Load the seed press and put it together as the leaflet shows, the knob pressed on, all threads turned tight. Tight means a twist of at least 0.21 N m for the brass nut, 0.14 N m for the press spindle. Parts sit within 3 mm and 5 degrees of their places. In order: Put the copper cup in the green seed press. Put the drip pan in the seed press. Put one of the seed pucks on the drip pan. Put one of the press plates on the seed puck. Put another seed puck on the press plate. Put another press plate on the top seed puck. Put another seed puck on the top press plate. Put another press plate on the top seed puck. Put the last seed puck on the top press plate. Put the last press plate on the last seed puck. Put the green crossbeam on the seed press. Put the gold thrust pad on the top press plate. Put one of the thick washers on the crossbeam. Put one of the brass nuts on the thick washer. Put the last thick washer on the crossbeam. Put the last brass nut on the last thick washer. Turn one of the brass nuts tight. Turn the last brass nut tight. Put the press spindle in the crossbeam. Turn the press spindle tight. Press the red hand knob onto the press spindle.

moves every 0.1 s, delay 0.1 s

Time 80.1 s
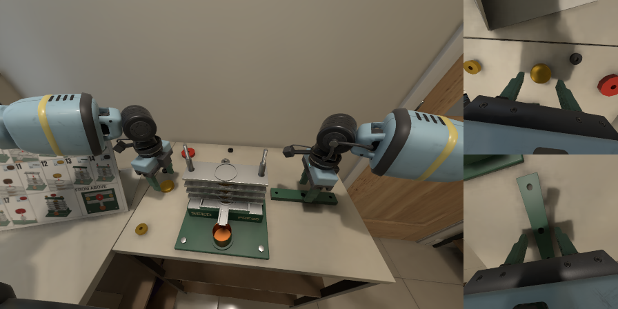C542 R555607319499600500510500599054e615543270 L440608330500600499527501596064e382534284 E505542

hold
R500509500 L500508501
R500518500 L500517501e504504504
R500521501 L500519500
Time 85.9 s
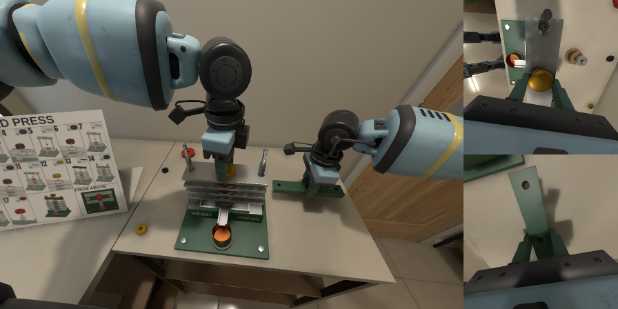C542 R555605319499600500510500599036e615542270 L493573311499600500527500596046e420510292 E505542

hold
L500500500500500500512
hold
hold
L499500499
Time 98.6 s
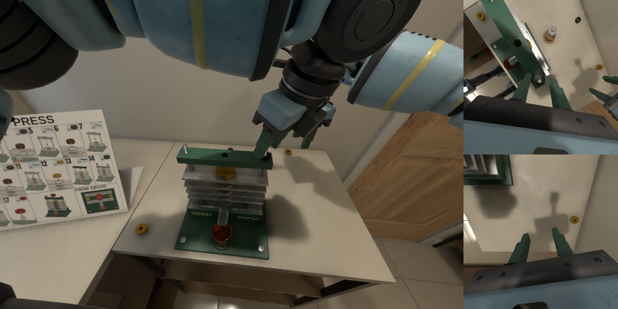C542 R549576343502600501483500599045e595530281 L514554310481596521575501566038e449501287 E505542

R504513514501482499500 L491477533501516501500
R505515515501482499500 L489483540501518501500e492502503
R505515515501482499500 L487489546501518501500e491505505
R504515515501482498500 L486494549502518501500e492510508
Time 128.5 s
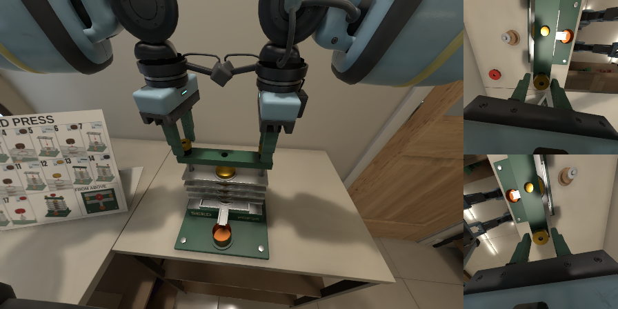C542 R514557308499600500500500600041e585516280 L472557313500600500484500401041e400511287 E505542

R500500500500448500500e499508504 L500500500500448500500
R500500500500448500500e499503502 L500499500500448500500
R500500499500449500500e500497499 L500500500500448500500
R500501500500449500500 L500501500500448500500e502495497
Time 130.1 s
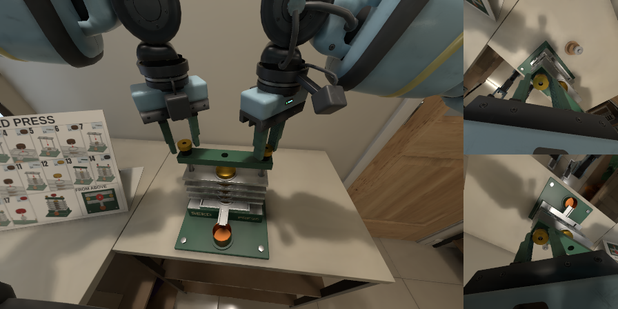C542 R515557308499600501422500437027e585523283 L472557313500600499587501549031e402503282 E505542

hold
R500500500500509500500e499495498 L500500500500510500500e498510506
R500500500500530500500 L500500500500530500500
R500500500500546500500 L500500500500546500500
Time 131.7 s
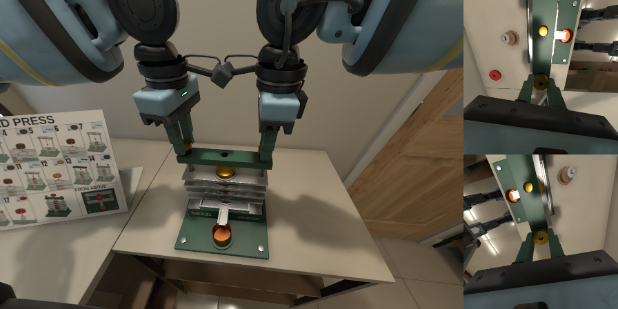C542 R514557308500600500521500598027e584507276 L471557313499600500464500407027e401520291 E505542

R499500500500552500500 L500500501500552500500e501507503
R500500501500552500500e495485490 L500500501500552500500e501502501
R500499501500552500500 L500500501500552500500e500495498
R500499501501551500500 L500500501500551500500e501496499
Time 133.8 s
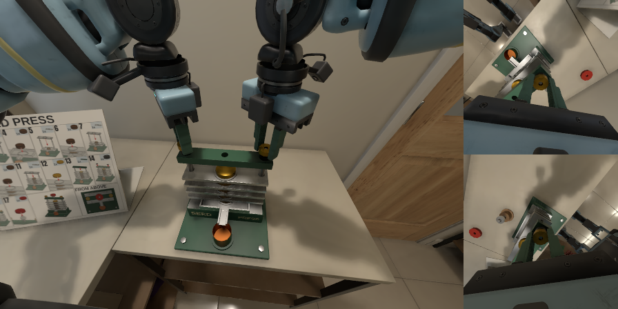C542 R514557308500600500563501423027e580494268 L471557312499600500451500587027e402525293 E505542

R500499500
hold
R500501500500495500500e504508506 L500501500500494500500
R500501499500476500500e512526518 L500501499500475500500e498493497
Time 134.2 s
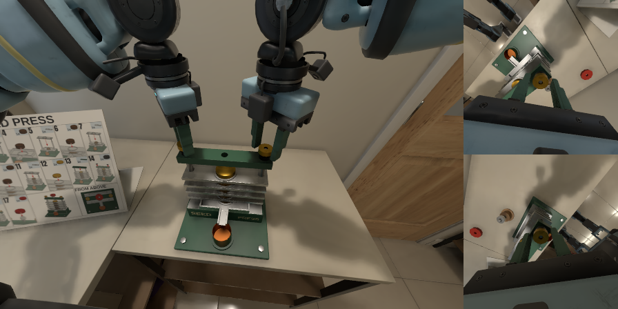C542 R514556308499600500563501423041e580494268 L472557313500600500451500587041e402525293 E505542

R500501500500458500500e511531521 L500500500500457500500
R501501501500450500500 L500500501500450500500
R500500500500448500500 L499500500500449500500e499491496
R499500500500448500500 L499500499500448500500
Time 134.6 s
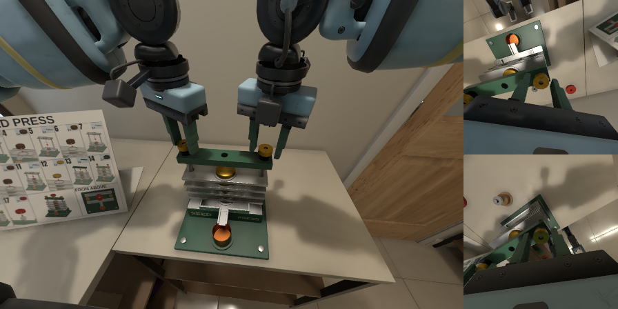C542 R514557308499600500594501466041e584505274 L472557313499600500413500549041e401522292 E505542

R500500500500448500500 L500499500500448500500e499489495
R500500500500448500500e501509505 L500500501500448500500
R500500500500448500500 L500500500500448500500
R499500500500448500500e500508504 L500500499500448500500e500489495
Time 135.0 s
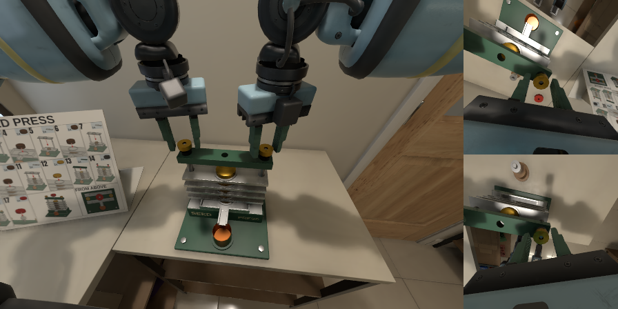C542 R514557308499600500591500542041e585510278 L472557313499600500404499473041e401518290 E505542

R499501500500449500500 L500500500500448500500
R500500499500448500500 L500499500500448500500e500488494
R500500500500448500500 L500500500500448500500
R500500500500448500500 L500500500500448500500e501488494
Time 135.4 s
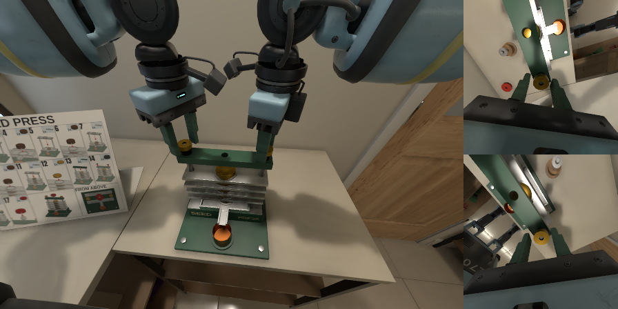C542 R514557308500600500534500594041e585515280 L472557313500600500451499413041e400513288 E505542

R500500500500448500500 L500500500500449500500
R500500499500448500500 L500499500500448500500e502487493
R500500500500448500500e500505502 L500500500500448500500
R500500500500449500500e500498499 L500500500500449500500
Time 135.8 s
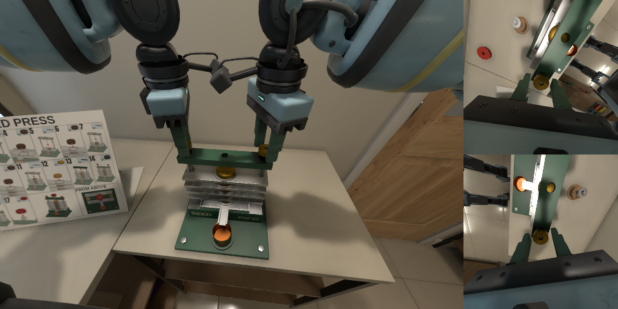C542 R514557308499600500458499591041e585520282 L472557313500600499527500404041e401508285 E505542

R500500500500448500500 L500500499500448500500
R500500500500448500500e500502500 L500500500500448500500e501497498
R500500500500448500500e500500500 L500500500500448500500e500500500
R501500500500448500500e501496498 L499500500500448500500e500502501
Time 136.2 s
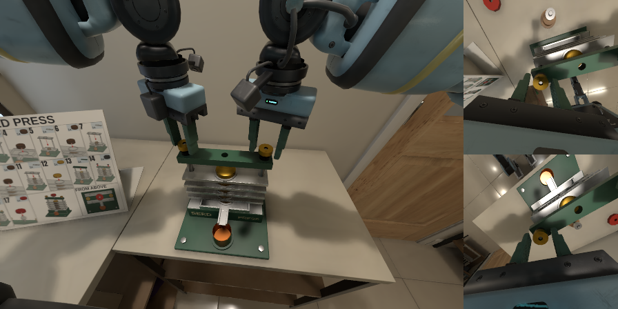C542 R514557308499600500406499534041e585520282 L472557313500600500587500451041e402504283 E505542

R500500500500448500500 L500500500500448500500
R500500500500449500500e499505502 L500500500500448500500e500501501
R500500500500453500500 L500499500500453500500
R500500500500472500500 L500501500500472500500
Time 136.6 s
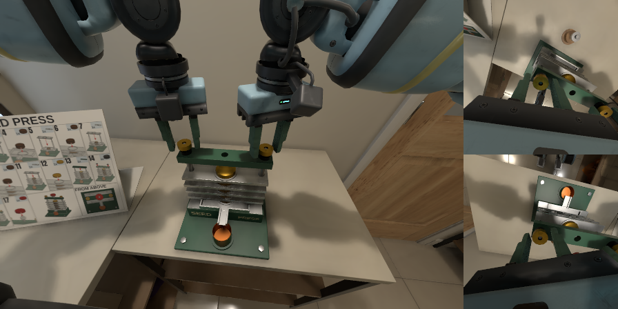C542 R514556308499600500409499458041e585521283 L472557312500600500596501527041e402504283 E505542

R500501500500491500500
hold
R500500500500500500478 L500499500500500500478
hold
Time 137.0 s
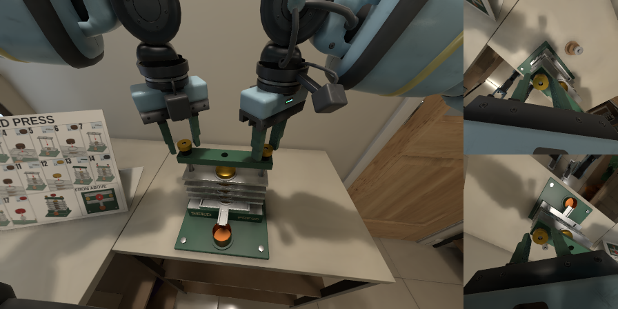C542 R514557308499600501423500437041e585522283 L472557312500600499587501550041e402504282 E505542

hold
hold
hold
hold
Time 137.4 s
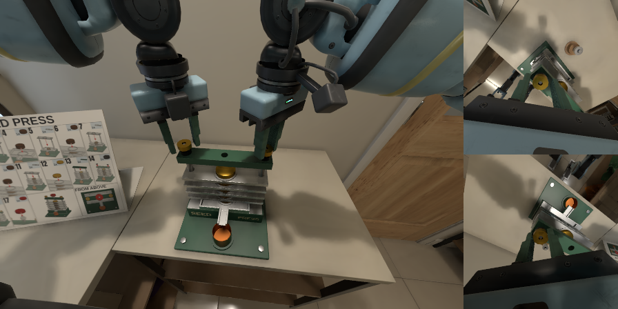C542 R514557308499600501423500437027e585522283 L472557312500600499587501550041e402503282 E505542

hold
hold
R499500499500505500500 L500501500500505500500
R499500499500524500500 L500501500500524500500e497515509
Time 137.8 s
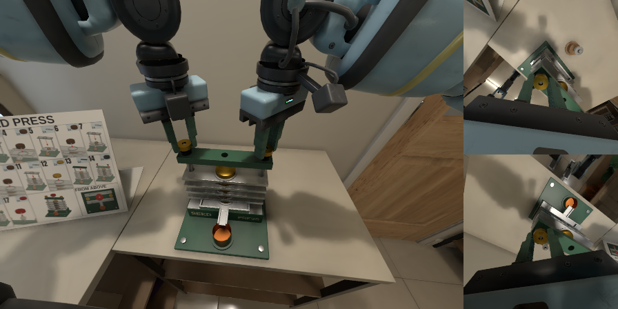C542 R514557308499600501423500437027e585522283 L472557312499600499587501550027e402503282 E505542

R499500499500543500500 L500501500500543500500
R499500499500551500500e501488495 L500501500500551499500
R499500499500552500500 L500500500500552499500
R499500499500552500500 L500500500500553500500
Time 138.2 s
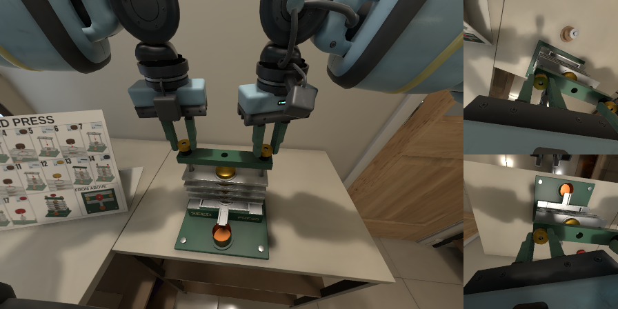C542 R514557308499600501401500485027e585519282 L471557312499600500600501499027e401510286 E505542

R499500499500553500500e500487494 L500500500500552500500e500507504
R499500499500553500500 L500500500499552500500
R499500499500553500500 L500500500499552500500e500508504
R499500499500553500500 L500500501499552500500
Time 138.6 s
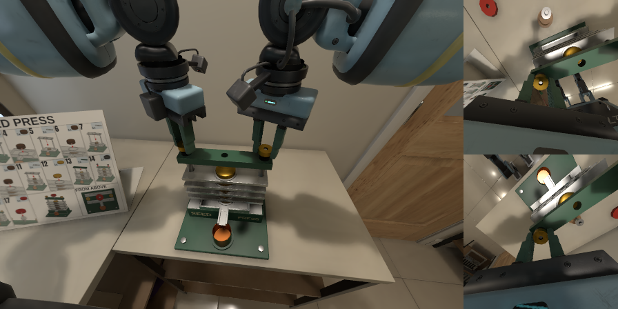C542 R514557308500600501419499559027e585514280 L471557313499600500570500428027e400514288 E505542

R499500500500552500500e498486493 L500500501500552499500e500510505
R499500500500552500500 L500500501500552499500
R499500500500553500500 L500500501500552499500
R499500500500553500500e497485492 L500500501499552499500e501509504
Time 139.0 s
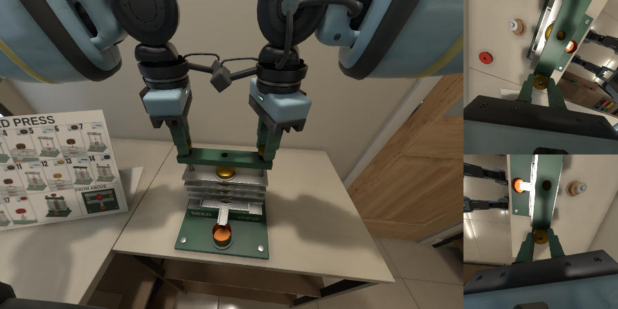C542 R514557308500600500484499599027e585509277 L471557313499600500498500400027e401519291 E505542

R499500500500552500500 L500500501499552500500
R499500500500552500500 L500500501500552500500e500508503
R499500500500553500500 L500500501500552500500e501505502
R499500500500552500500 L500500501500552500500e501496499
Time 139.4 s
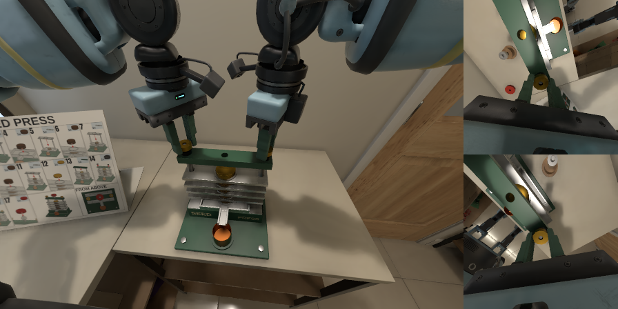C542 R514557308500600500559500581027e584503274 L471557313499600500428499431027e401523292 E505542

R499499500500552500500 L500500501500552500500e501496499
R499499500500552500500 L500500501500551500500
R499499500500552500500 L501500501500551500500e501499500
R500499500500551500500e497492494 L501500501500551500500e500495498
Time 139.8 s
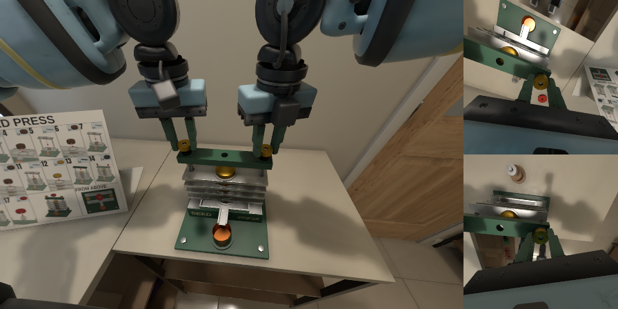C542 R514557308500600500599500515027e581497270 L471557313499600500400499502027e401523292 E505542

R500499500500550500500e500500500 L501500501500550500500
R500499500500549500500 L501500501500550500500
R500499500500547500500e500499499 L501500501500547500500e502508504
R500499500500531500500 L501500501500531500500
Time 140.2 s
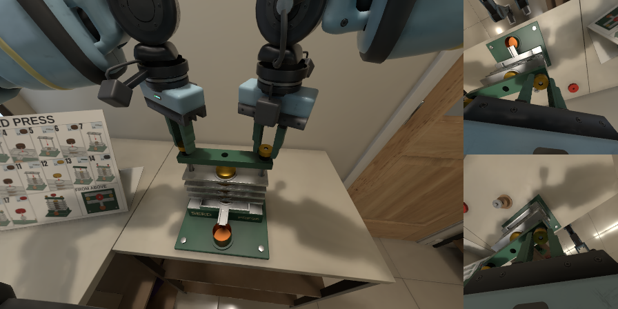C542 R514557308500600500582501443027e581495268 L472557312499600500429500570027e401524293 E505542

R500499500500512500500e501502502
L501500501500502500500
hold
R500499500500499500514 L501500501500499500514
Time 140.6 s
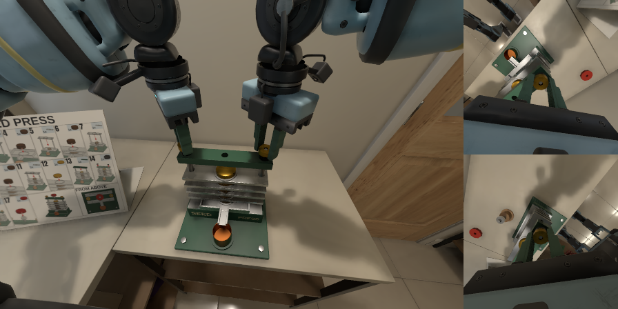C542 R514557308500600500563501422027e581496269 L472558313499600500451500587027e401525293 E505542

hold
R500500500500500500500
hold
R500501500500498500500 L500500499500498500500
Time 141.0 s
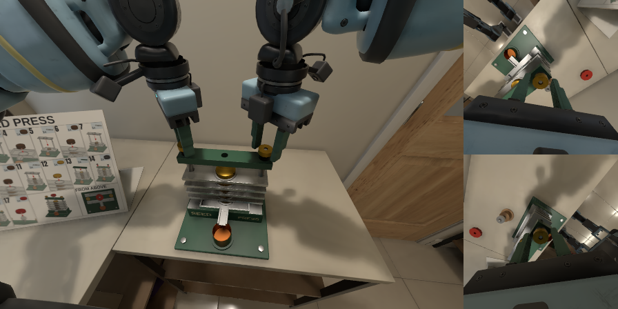C542 R514557308499600500563501423041e581496269 L472558313499600500450500587041e402525293 E505542

R499501500500480500500e508520513 L500500499500481500500
R500500500500460500500e511532521 L500500500500460500500
R501500501500451500500 L500500501500450500500
R500500501500449500500 L500500501500448500500e498489495
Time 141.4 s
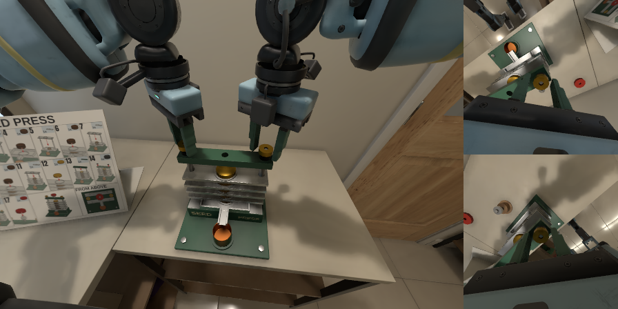C542 R514557308499600500584501445041e584503273 L472558313499600500427500568041e401523293 E505542

R499501499500448500500 L499500500500448500500
R500500499500448500500 L499499500500448500500
R500500500500448500500e501509505 L500500500500448500500e499489495
R500500501500448500500 L500501500500449500500
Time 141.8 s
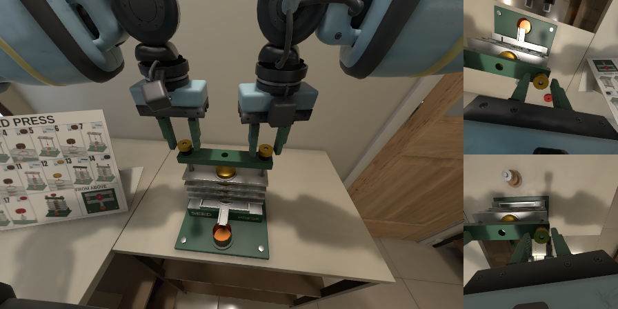C542 R514557308500600500598500520041e585510278 L472557313500600500400499496041e401520291 E505542

R500500500500448500500e501508504 L500500500500449500500e499488494
R500501500500448500500 L500500500500448500500
R500500500500448500500 L500499500500448500500
R500500500500448500500 L500500500500448500500e500489494
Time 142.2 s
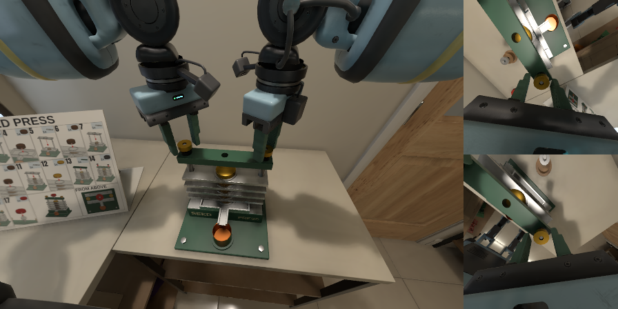C542 R514557308500600500555500583041e585514280 L472558313500600500432500427041e400515289 E505542

R500500500500449500500 L500500500500448500500
R500500499500449500500 L500500499500448500500e501487493
R500500499500448500500 L500500500500448500500
R500500499500448500500e500502501 L500500500500448500500e502487493
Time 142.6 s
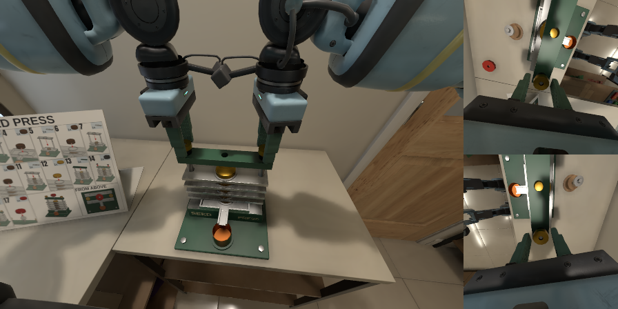C542 R514557308499600501481499598041e585519282 L472558313500600500503500400041e401510286 E505542

R500500500500448500500e500495498 L500500500500448500500
R500500500500448500500 L500499499500448500500
R500500500500448500500e500503501 L499500500500449500500e501497498
R500500501500448500500e500500500 L500500500500449500500
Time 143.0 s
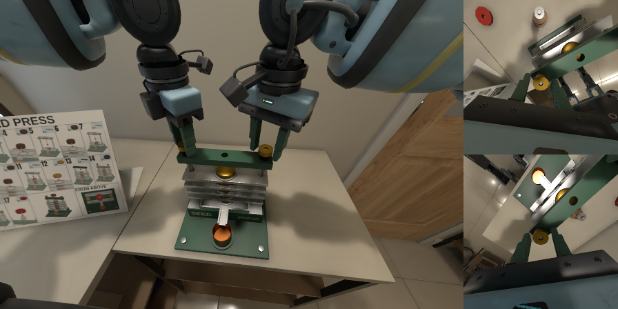C542 R514557308499600500417499555041e585520283 L472558313500600500573500432041e402504283 E505542

R500500501500448500500e500496498 L500500500500448500500e500500500
R500500500500448500500 L500499500500448500500
R500500500500448500500e500500500 L500501500500448500500e500502502
R500500500500451500500e499496499 L500500500500450500500
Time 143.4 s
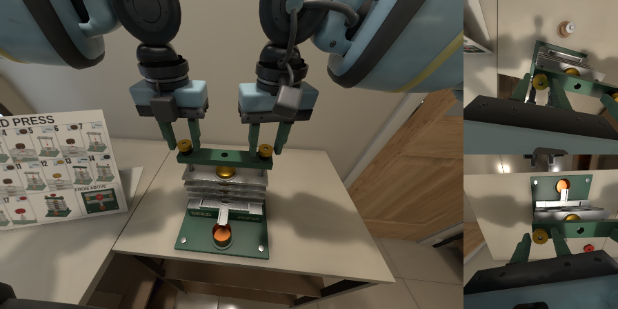C542 R514557308499600501402499480041e585520282 L472557313500600499600500503041e402504282 E505542

R501500500500468500500 L500500500500468500500
R501501499500488500500 L500499500500488500500
R500500500 L500500500
R500500500500500500478 L500501500500500500478
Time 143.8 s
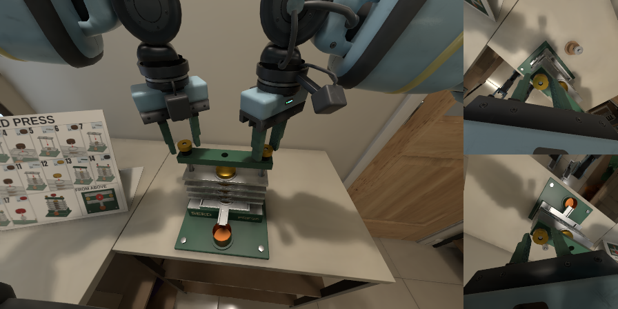C542 R514557308499600500423500437041e586520282 L472557313500600499587501550041e402503282 E505542

R500500500
L500500500
hold
hold
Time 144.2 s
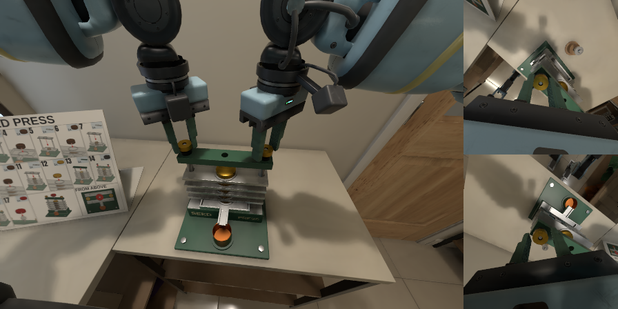C542 R514557308499600500423500437040e586520282 L472558313500600499587501550027e402503282 E505542

R499500500500500500500
R499500500500502500500 L500500500500503500500e499505503
R499500500500520500500 L500500500500520500500e497517510
R499500500500540500500e501489495 L500500500500540500500
